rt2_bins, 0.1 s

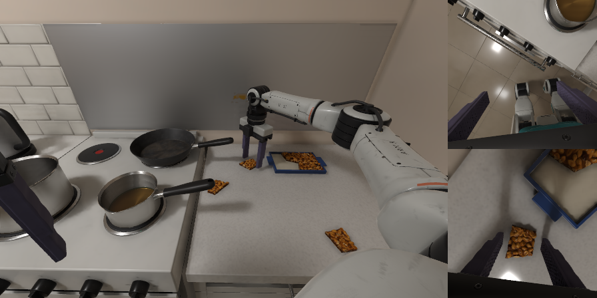R 527 -519 26, 0 0 -100, -100 9 0, 71. L 361 95 228, 0 0 -100, 0 -100 0, 128. Base. Head -39 32. Camera 140 -57 443, 66 -54 -53, -63 -78 0

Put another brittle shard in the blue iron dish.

0 128 128 127 128 128 128 169 128 128 128 128 128 128 0 128 128 128 128 128
